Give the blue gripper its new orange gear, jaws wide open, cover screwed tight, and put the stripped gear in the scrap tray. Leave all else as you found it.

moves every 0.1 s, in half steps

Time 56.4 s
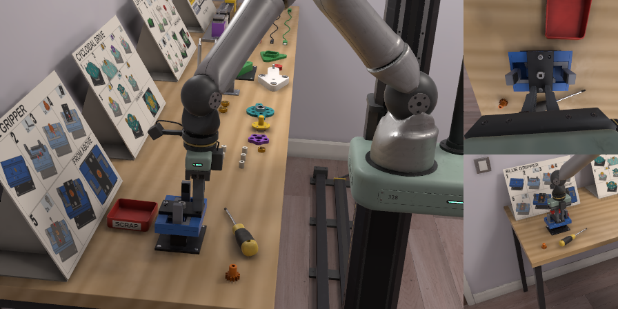C523 R491670576500600500509500600016e542558628

R500500500500596500500
R500500500500606500500
R500500500500608500500e514494475
R500500500500610500500
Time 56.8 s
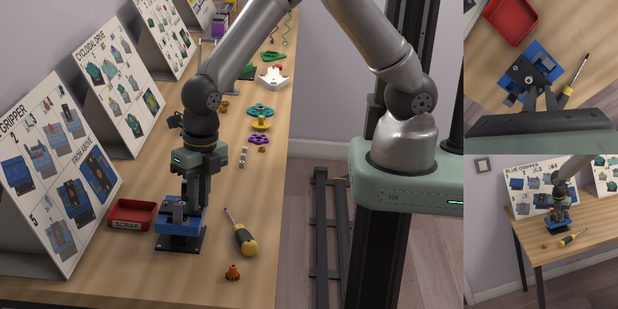C523 R491670576500600500578500562016e546556622

R500500500500610500500
R500500500501608498500
R500500500501608498500
R500500500500610500500
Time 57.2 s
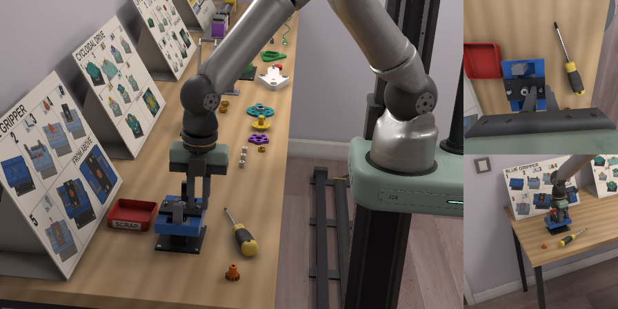C523 R491671576500600500600500494016e550556616

R500498500502610501500
R500500500502608501500
R500500500500608500500
R500500500500610500500
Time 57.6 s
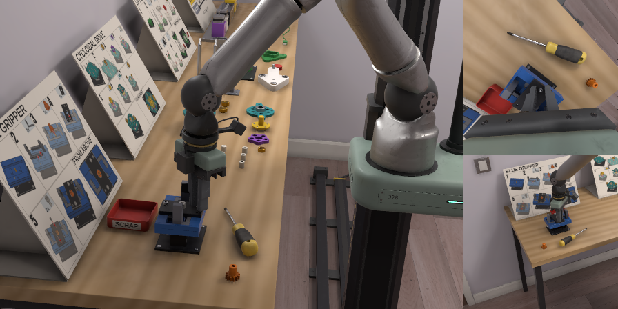C523 R491670576500600500554500416016e554555609

R500500500500610500500
R500500500500608500500
R500500500500610500500
R500500500500610500500
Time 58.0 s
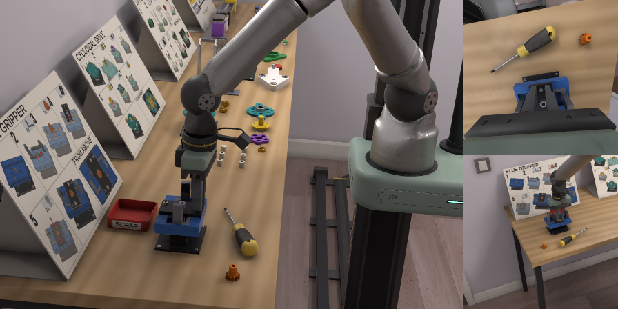C523 R491670576500600500473500404016e557556602

R500500500500608500500
R500502500500608500500e512506475
R500502500500608500500
R500500500500610500500
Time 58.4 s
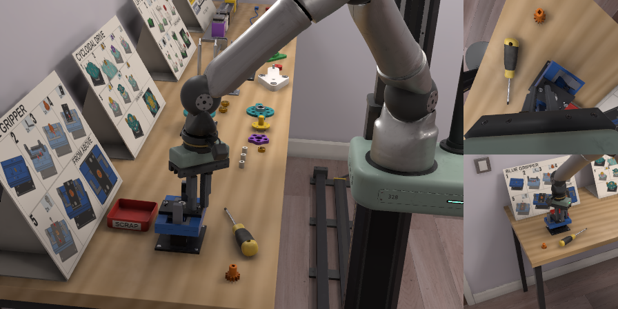C523 R491670576500600500411500455016e560557596

R500500500500610500500
R500500500500608500500
R500500500500606500500
R500500500500592500500
